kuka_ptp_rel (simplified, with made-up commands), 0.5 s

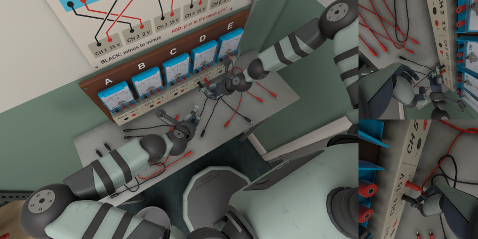R joints 105 25 29 108 3 21 98, 525 -85 54, 58 75 -30, 0 -37 -93, 0, tips 8 44 99, 15 36 103, 6 38 53, -8 36 47. L joints 92 49 66 135 21 28 90, 412 12 166, 48 -88 -6, -1 -8 100, 11, tips 14 -23 90, 15 -56 91, 5 -36 63, -9 -34 55. Torso joints 761. Base. Camera 194 201 762, 33 -18 -93, -49 -87 -1

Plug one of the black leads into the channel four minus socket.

R: PTP_REL {A1 1.43, A2 2.69, A3 -1.61, A4 4.64, A5 -1.10, A6 2.34, A7 -2.06}
R: GRIP(18.6)
R: SET_thumb({thumb_x -1.1, thumb_y -32.4, thumb_z 9.7})
R: SET_index({index_x -5.6, index_y 37.9, index_z 11.3})
R: SET_middle({middle_x 0.0, middle_y -1.1, middle_z 6.8})
R: SET_ring({ring_x 0.1, ring_y -0.9, ring_z 8.9})
L: PTP_REL {A1 0.06, A2 -0.01, A3 0.01, A4 0.19, A5 0.06, A6 0.17, A7 0.10}
L: GRIP(11.0)
